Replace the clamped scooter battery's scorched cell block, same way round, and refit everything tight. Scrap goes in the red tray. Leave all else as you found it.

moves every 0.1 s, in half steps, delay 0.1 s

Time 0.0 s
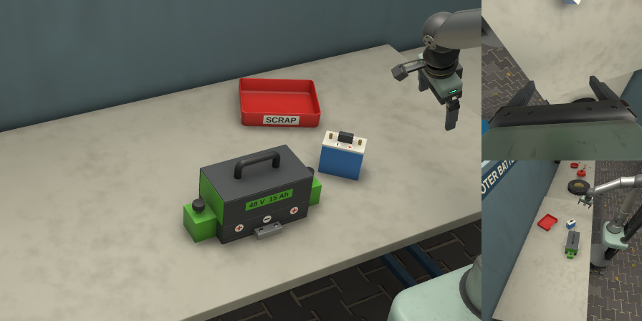C539 R623722578523593528466481592110e641626487

hold
R490500496499502501500
R474502492499506504485
R446504484496510507500
R415504473493516513480
R395504468492520514500
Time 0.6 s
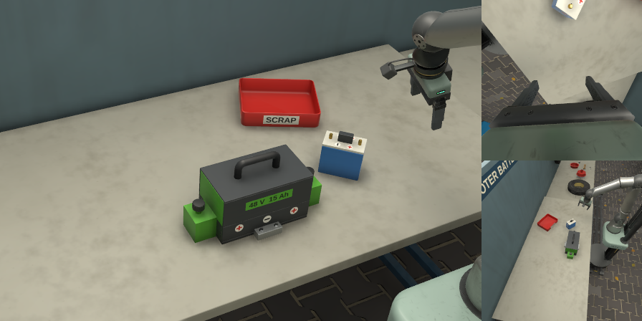C539 R611723574519595523475482595075e639627489

R388504467490522516479
R385506464490522516500
R385506464489522514480
R385508464489522514500
R386512465489522514497
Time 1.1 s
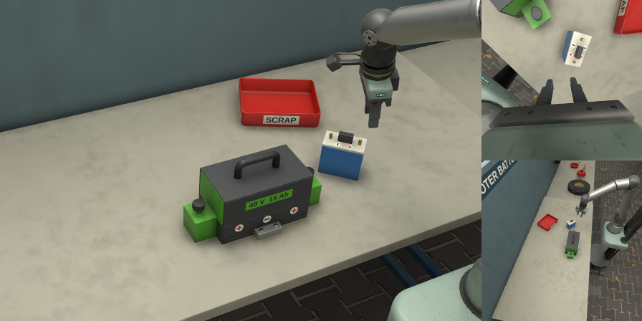C539 R579724565509599511498489599034e630629498

R392514465488522513500
R398520468489520512500
R420524476490516510500
R449528484493512507500
R476522493496508504500
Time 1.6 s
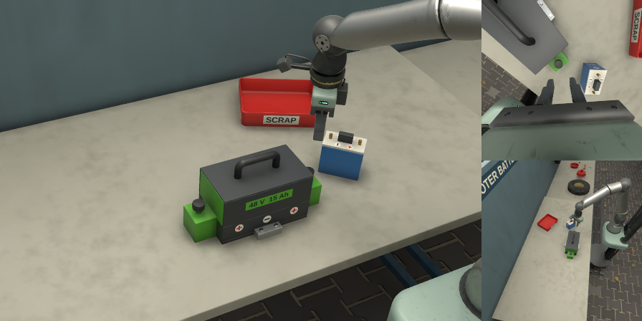C539 R555730557501600501516499599031e620633507

R491514497
R500506500
hold
hold
hold
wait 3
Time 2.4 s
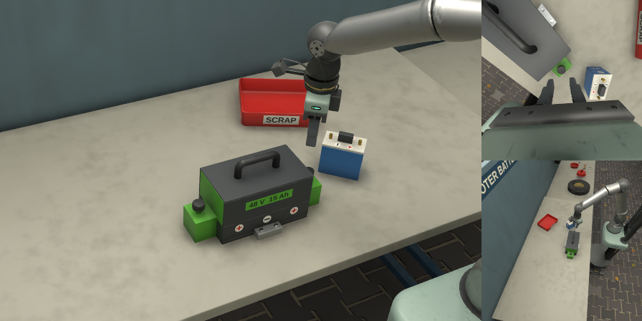C539 R554732557500600500518500598031e619634508

R504516499
R506532497
R506550497501500501500
R506564497
R504566499
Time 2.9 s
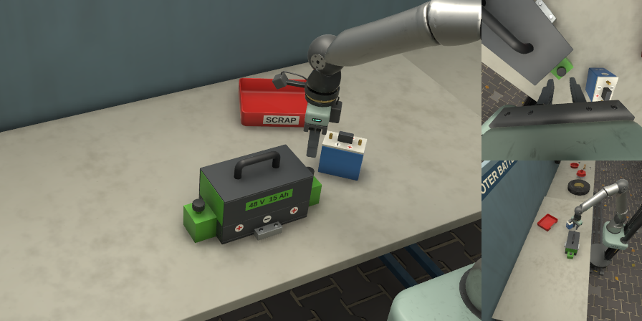C539 R555742556500600500518500598031e617635511

R500560500
R500546500
R500532500
R500520500
R500512500
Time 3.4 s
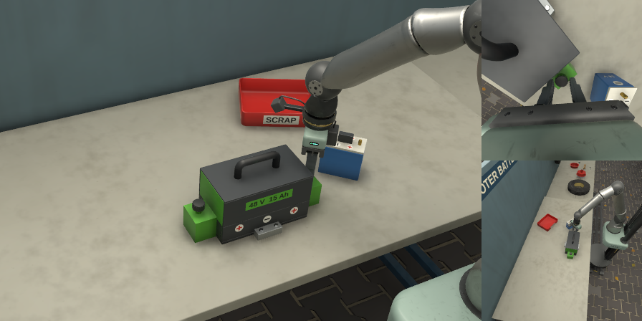C539 R555754556500600500518500598031e613638515

hold
hold
hold
R499500501500450500469
R499500501500402500500
R499500501500386500500
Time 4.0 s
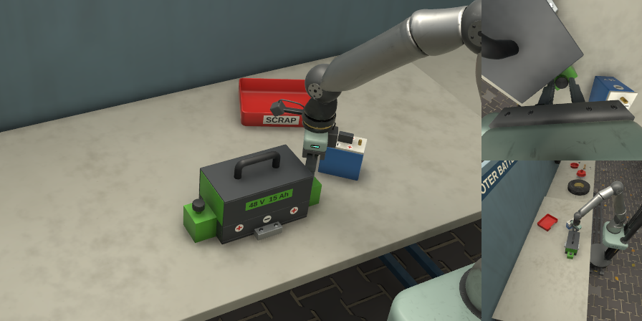C539 R555755556500600500491500600024e614639517

R499500501500384500500
R497500500500384500500
R497500500500394500500
R499500499500434500500
R499500499500484500510
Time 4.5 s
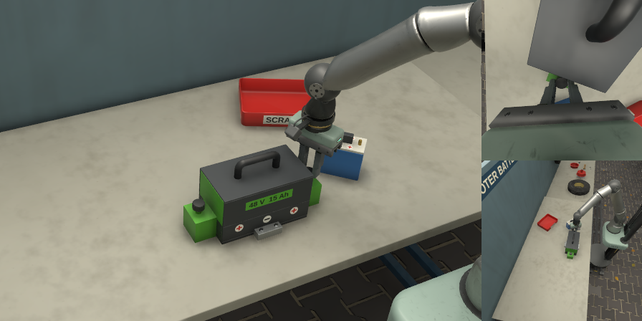C539 R555755557500600500411500545023e618640523

R501500499500540500507
R501500499500582500500
R504500499500600500500
R504500499499602501500
R506500497499602501500
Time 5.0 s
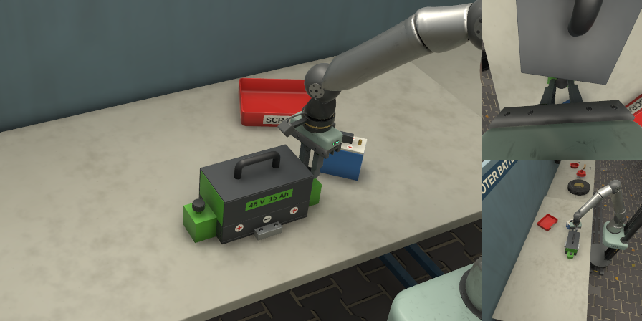C539 R555755556500600500449500586030e616639519

R503500497500602500500
R501500496499600499500
R501500496500594500500
R501500499500558500500
R500500500500512500491
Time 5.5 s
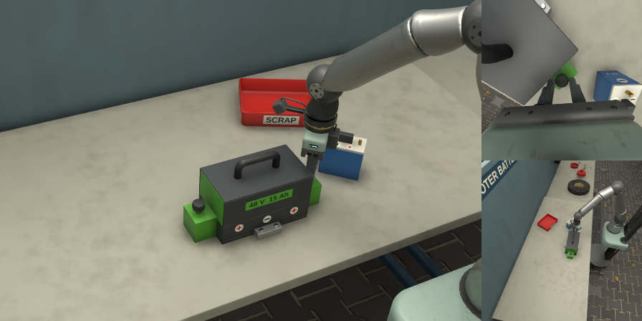C539 R556755555500600500536500593030e612638514

R500500503500454500500
R499500504500406500500
R500500506500386500494
R497500506500382500500
R496500504500382500500
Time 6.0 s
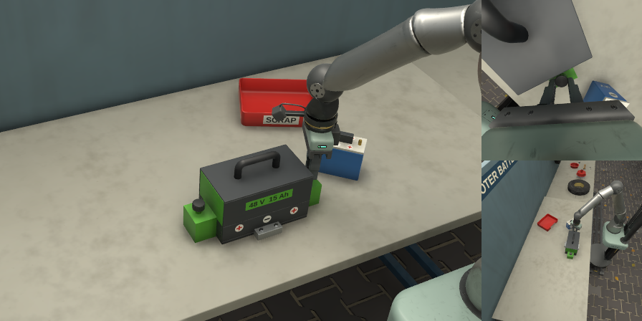C539 R556755557500600500471500596024e616639519

R496500504500384500500
R496500501500384500500
R494500500500392500500
R496500499500434500500
R499500499500486500510
